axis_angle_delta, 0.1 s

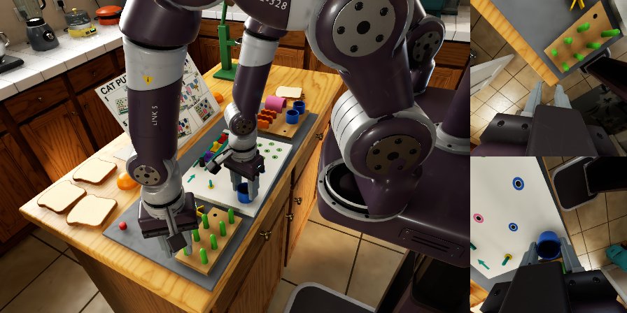R 337 68 61, -1 0 -100, -98 21 1, 45. L 345 330 138, 1 0 -100, -77 -64 -1, 28. Base. Camera 56 564 640, 41 -66 -63, -87 -48 -6

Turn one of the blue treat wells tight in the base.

right position: -0.1 -0.1 0.0; rotation: -0.03 0.00 -1.00 20.5; gripper: 6.0
left position: 0.0 0.0 0.0
base: 0.0 0.0 0.0
